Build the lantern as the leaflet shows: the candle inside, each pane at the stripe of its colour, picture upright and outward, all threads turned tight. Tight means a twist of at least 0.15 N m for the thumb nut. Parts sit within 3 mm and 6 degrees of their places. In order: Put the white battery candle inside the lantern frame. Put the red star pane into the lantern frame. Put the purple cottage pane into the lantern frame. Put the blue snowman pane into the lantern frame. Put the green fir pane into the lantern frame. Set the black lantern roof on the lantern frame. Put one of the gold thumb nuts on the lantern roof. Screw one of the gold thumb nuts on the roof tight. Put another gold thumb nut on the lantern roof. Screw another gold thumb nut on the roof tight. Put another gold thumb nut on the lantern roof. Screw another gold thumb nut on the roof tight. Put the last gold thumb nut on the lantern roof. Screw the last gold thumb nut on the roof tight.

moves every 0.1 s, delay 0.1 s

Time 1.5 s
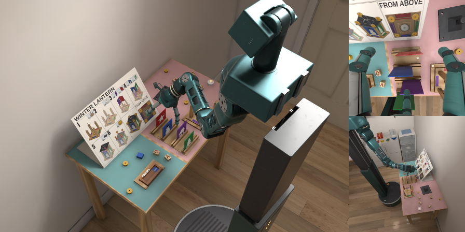C550 R493827530480597510593516533148t500416653i573542653m427542653e541775467

hold
R497499496502500500500t500506500i495497500m505497500
R492496491504501501500t500512500i490494500m510494500
R484493483507501502500i490494500m510494500
R477489476511501502500t500509500i491495500m509495500
R470485467510501503500t500506500i491495500m509495500
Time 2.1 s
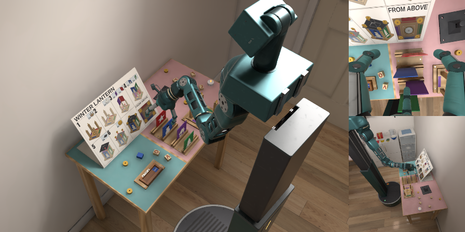C550 R488825526478596517593515533128t500427653i563536653m437536653e542777462

R464481462506501504500t500505500i491495500m509495500
R461479461500500505500t500505500i491495500m509495500
R461479462495499506500t500506500i491495500m509495500
R465481465491499508500t500508500i490494500m510495500
R469484469489498509500t500508500i490494500m510494500
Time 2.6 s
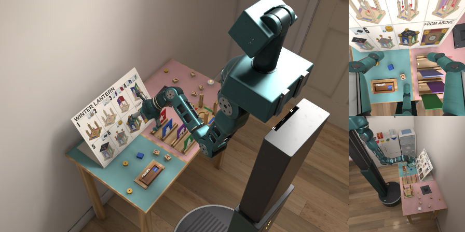C550 R469815507471594521592521533103t500436653i550529653m450529653e541780450

R478492478491498507500t500508500i490494500m510494500
R488503488495499504500t500508500i490494500m510494500
R495508495497500502500t500508500i490494500m510494500
R499506498t500508500i491495500m509495500
Rt500511500i495497500m505497500
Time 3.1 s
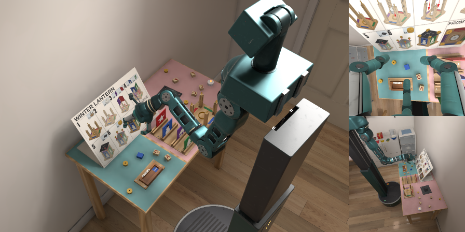C550 R461814498463592510589532531073t500449653i536521653m464521653e540780449

Rt500512500i496498500m504498500
Rt500512500
Rt500506498i490494497m510494497
Rt500502500i499500500m501500500 B500500497
Rt500502500 B500500489
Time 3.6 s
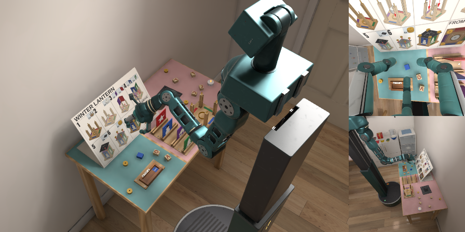C550 R461814498463592510589532531050t500463652i527516652m473516652e540780449

B500500479
R500500501m498501500 B500500469
B500500461
B500500452
R501500501 B500500445
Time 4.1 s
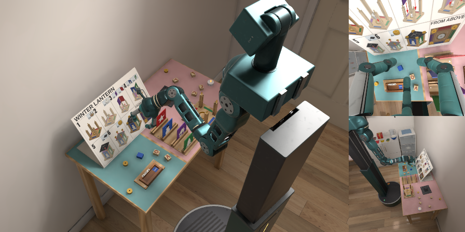C550 R468814507464592513591532524053t500465653i530517653m470517652e542780451

B500500438
B500500431
B500500425
B500500421
B500500418
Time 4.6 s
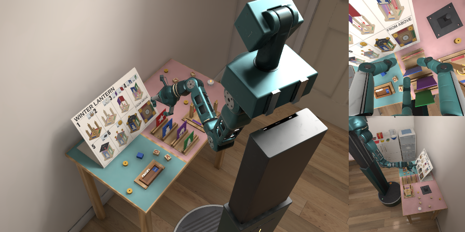C550 R493814529468592521595532500053t500465653i530517653m470517652e550780456

B500500415
R501500500 B500500413
B500500412
B500500413
B500500415
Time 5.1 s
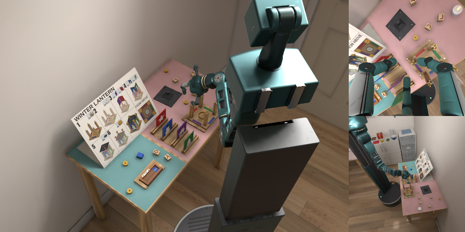C550 R529814546476592530590532472053t500465653i530517653m470517652e561780459

B500500417
B500500421
B500500426
R499499500 B500500432
B500500439
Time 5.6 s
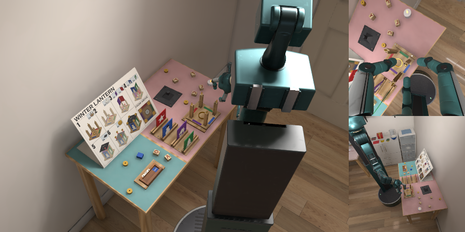C550 R566814552485592535579532448053t500465653i530517653m470517652e572780459

R499500500 B500500446
B500500454
B500500462
R499500500 B500500472
B500500481
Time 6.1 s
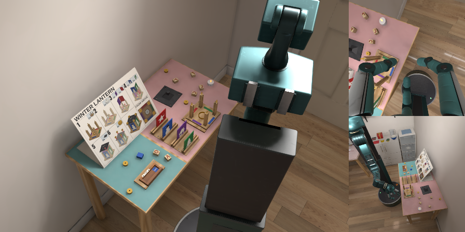C550 R588814550492592537569532435053t500465653i530517653m470517652e579780457

B500500491
R499500500 B505500497
B516500501
B531500501
B545500501
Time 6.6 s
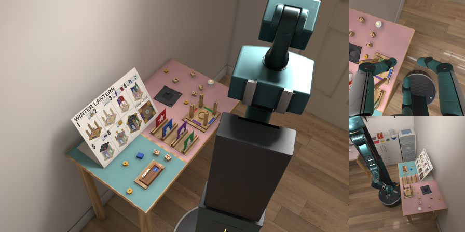C550 R592814552493592538567533434053t500465653i530517653m470517652e581780459

R502503506 B556500500
B562500500
B564500500
B561500500
B554500500
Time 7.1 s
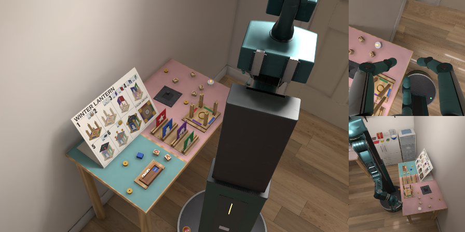C550 R602815581493592537567532433053t500465653i530517653m470517652e590780485

B544500500
B531500501
B515500501
hold
hold
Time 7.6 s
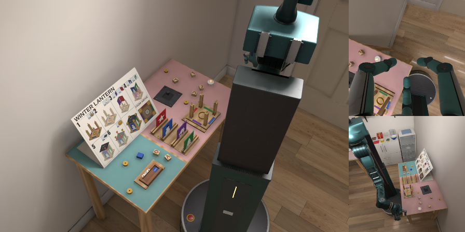C550 R607815598492593537567532433053t500465653i530517653m470517652e596780504

hold
hold
hold
R495506505499500499500
R488509505499500497500
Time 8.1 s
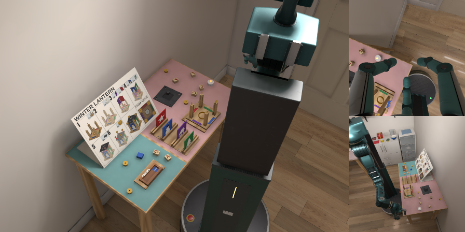C550 R606814597493592537567532433053t500465653i530517653m470517652e596780504

R478514507499501495500
R471519510499501495500
R463526514499500496500
R460529517
R457530518499500501500
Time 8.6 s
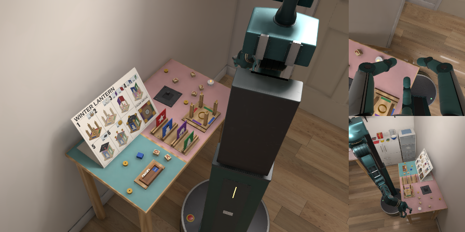C550 R595823601499594535569526432053t500465653i530517653m470517652e593780505

R457529518496501502500
R458528518490501501500
R460526518485501498500
R467524516484501497500
R476522512485501497500
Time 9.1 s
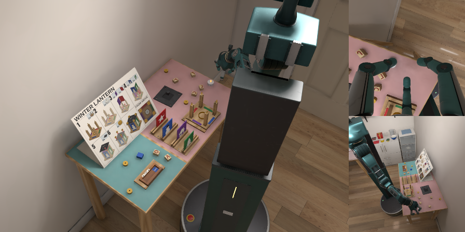C550 R572839611501598520568514428053t500465653i530517653m470517652e588775519

R488520506491501499500
R496515501497500500500
R500509498
hold
hold
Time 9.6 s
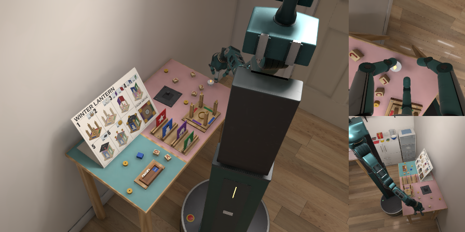C550 R567847613503600509568505427053t500465653i530517653m470517652e584768533

R500501500
hold
hold
hold
R494501499
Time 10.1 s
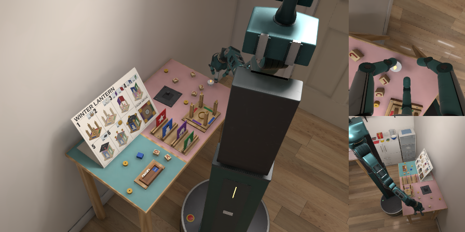C550 R567847613503600509568505427053t500465653i530517653m470517652e584768533

R487503499
R479505499
R476508499
R482513499
R492518500
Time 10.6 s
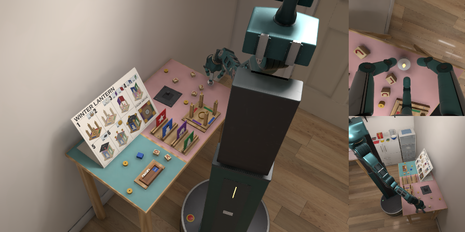C550 R560849612503600509568505427053t500465653i530517653m470517652e581767534

R498519500
R500515500
R501508499
hold
R500500500
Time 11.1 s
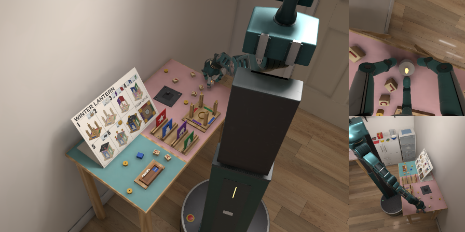C550 R558857612503600509568505427053t500465653i530517653m470517652e578761542

R500500500
hold
hold
Rt500503500i497498500m502499500
Rt500505500i495497500m504498500
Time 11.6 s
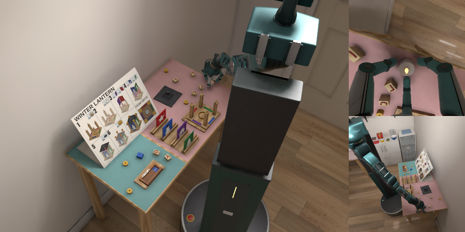C550 R558857612503600509568505427053t500465653i530517653m470517652e578761542

Rt500505500
Rt500505500i495497500m504498500
Rt500505500i495497500m504498500
Rt500505500i495497500m504498500
Rt500505500i495497500m504498500
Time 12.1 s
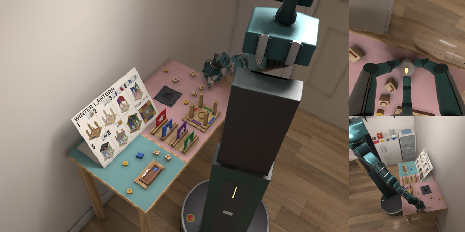C550 R558857612503600509568505427038t500473653i523513653m475514652e578761542

Rt500505500i495497500m504498500
Rt500501500i498499499m501499500
Rt500506497i492495496m507496497
Rt500510495i486492492m514492493
Rt500514494i483490491m517490492
R500499500t500513495
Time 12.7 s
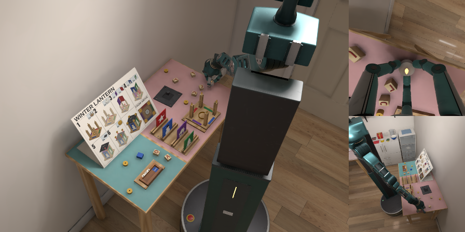C550 R558857612503600509568505427032t500476652i520512652m477513652e578761542

R500492500t500512495
R499484500
R500474498501499500500
R499467495502498500500
R498468484505493502500
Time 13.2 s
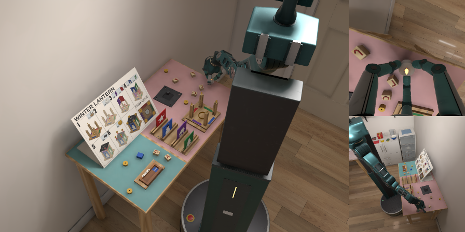C550 R558851612503599510568505427031t500477652i520511652m478513652e579766535

R495473474509487504500
R494477462512482504500
R492476455514478503500
R490475450512475501500
R489475450509474499500
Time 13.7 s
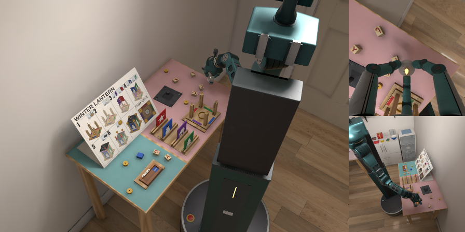C550 R555837598494596526583519447031t500477652i520511652m478513652e585779509

R489475451505474496500
R489476451502473494500
R489476452498472493500
R488477451495471493500
R488479453492471492500
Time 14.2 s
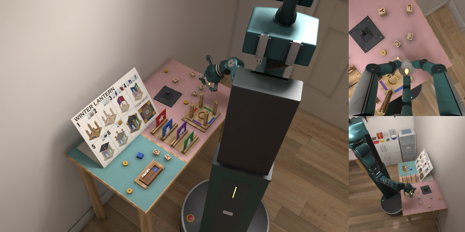C550 R550824573488595529598515491031t500477652i520511652m478513652e588782490

R489484456490471491500
R491490463489474492500
R492497469490479494500
R494504480492486497500
R497511490
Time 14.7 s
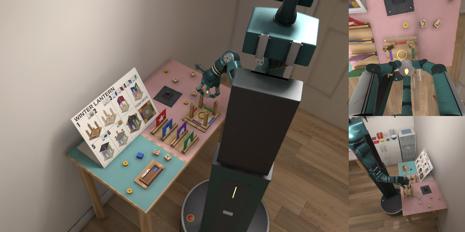C550 R545817551492599510594504534031t500477652i520511652m478513652e587782492

R499511498498498500500
hold
R499501500
R499500500
hold
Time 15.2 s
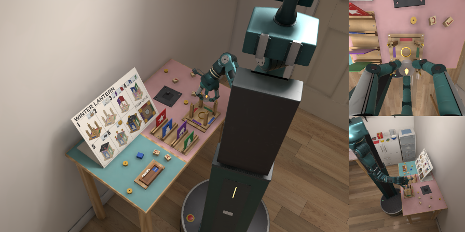C550 R544820549493600506592504540031t500477652i520511652m478513652e586782493

hold
hold
R500508499
R499517499
R499529498i484492493m516490492
R500536499
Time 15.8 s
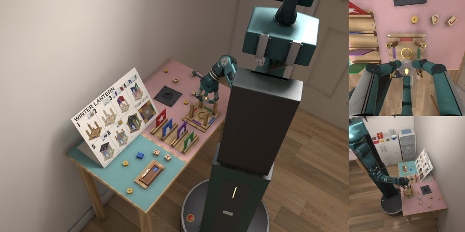C550 R544823548493600506592505540031t500477652i520511652m478513652e587782492

R500541499
R500540501
R499535501
R498529502
R497522502
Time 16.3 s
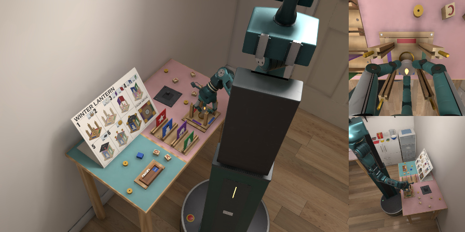C550 R544843548493600505592505540031t500477652i520511652m478513652e587782490

R497517502
R498513502
R500510500
R500507500
R500506500
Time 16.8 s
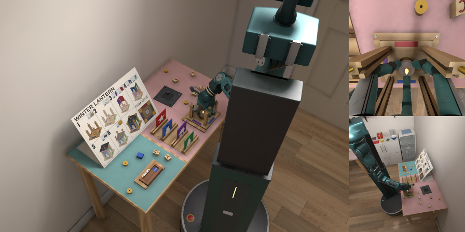C550 R543852549493600506592505540031t500477652i520511652m478513652e586782493

hold
R500501500
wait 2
Rt500506498i492496497m508495497
Rt500499500i499500500m501500500
Ri501500500m499500500
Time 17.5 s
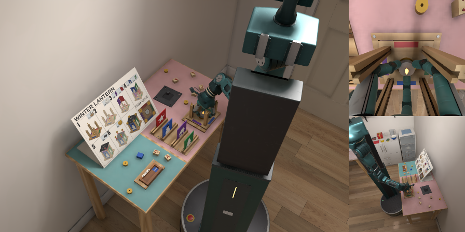C550 R543853549493600506592505540032t500477652i520511652m478513652e586782493

Rt500499500i501501500m499501500
Rt500498500i502501500m498501500
Rt500497500m498501500
Rt500495500i505503500m495503500
Rm495503500
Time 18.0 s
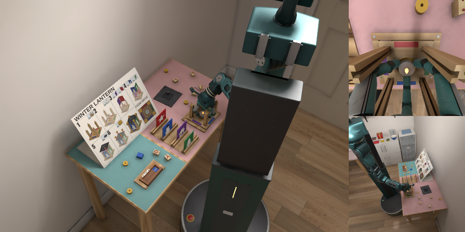C550 R543853549493600506592505540037t500473652i522513653m476514652e586782493

Rm498501500
R500500500t500498500m501500500
hold
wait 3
R500496500
R500490500
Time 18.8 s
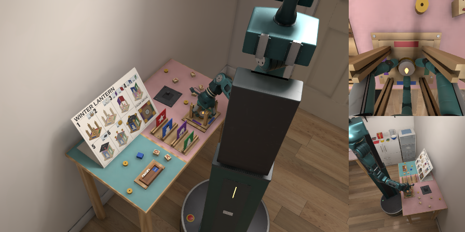C550 R543853549492600506592505540045t500469652i527515653m473515652e586782493

R501482499
R503476497
R503468497
R502460499t500501500
R501455500
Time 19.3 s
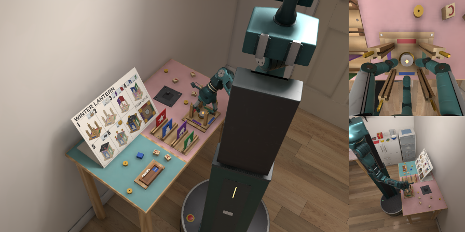C550 R544841548492600506592505540046t500469652i527515653m473515652e587782490

R501453500
R495457499501496501500
R485465496505490503500
R472479492509482505500
R458496488513475506500
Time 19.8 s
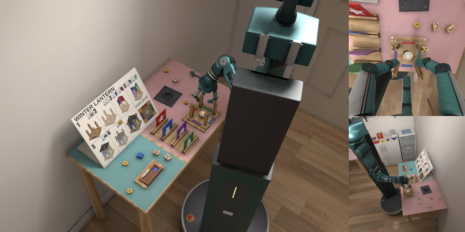C550 R540820547489599510587505548045t500470652i527515653m473515652e587782491

R449507487514470506500
R445510486511468504500
R443509486507469501500
R442508487503470496500
R444508488499472491500
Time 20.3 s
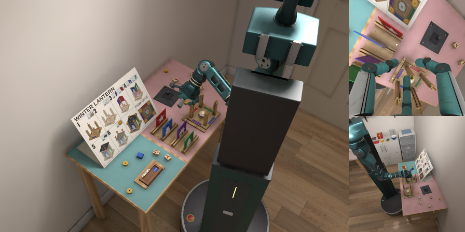C550 R513823541475595519552497586045t500470652i527515653m473515652e581781495

R448507490495474485500
R454506491492478483500
R463507492492483484500
R475510494493489488500
R489513496496494493500
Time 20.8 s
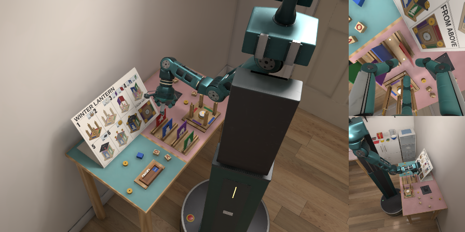C550 R490827536496600503514498599045t500470652i527515653m473515652e552769513

R498513499
R502509500
hold
hold
hold
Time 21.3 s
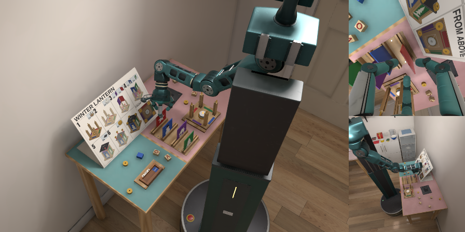C550 R489831535500600500511500599045t500470652i527515653m473515652e545764516

hold
R499507500t500504500i495497499m503498500
R499515501t500505500
R500518501499500501500t500505500m504498500
R500516501t500504500i496498500m504498500
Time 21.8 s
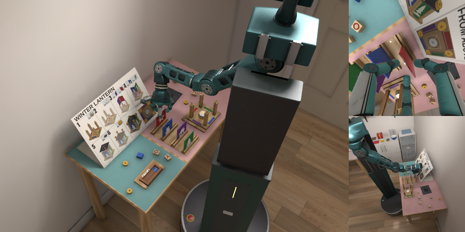C550 R489835535500600500511500599038t500473652i523513652m476514652e544763516

R500510500m504498500
Rt500502499i498499499m502499499
Rt500507498i492496497m507496497
Rt500501500i499499500m501499500
Rt500504499i494497498m505497498
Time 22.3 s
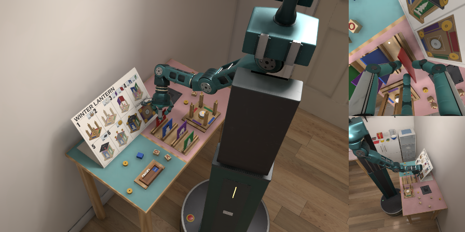C550 R489839535499600499511501599025t500479651i518510651m481511651e543762517

Rt500501501i500500502m500500502
Rt500503501i498499501m501499501
Rt500502501m501500502
Rt500504501i497498501m503498501
Rt500505500i496498500
Rt500505500i496498500m504498500
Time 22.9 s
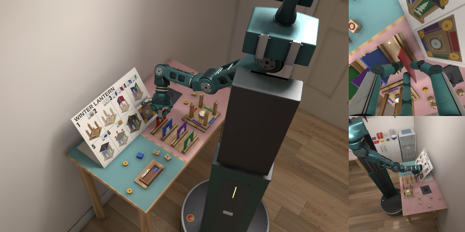C550 R489839535499600499511501599020t500483652i515509652m483510652e543762517

Rt500505500i495497500m505497500
Rt500505500m505497500
Rt500505500i496498500m505497500
Rt500501500i499500500m505497500
Rm505497499
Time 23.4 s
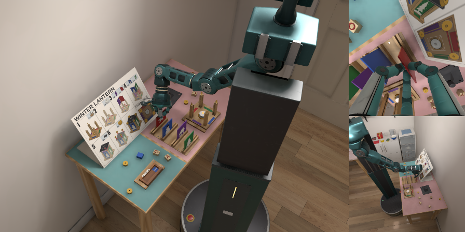C550 R489839535499600499511501599006t500490653i511506653m490506653e543762517

Rm505497499
Rt500506497i493496496m506497496
Rt500512494i485491491m512493491
Rt500517491i478488486m519489486
R500499500i478488485m519489486
R500495500502500503500i479488486
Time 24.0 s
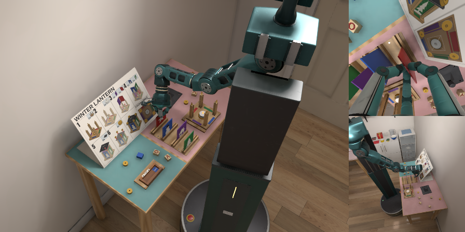C550 R489839535499600499511501599001t500493652i510506653m494504652e543762517

R500490500504500507500
R502484499507500513500
R502477499508500518500
R503467498508500517500t500514492
R503460499508498514500
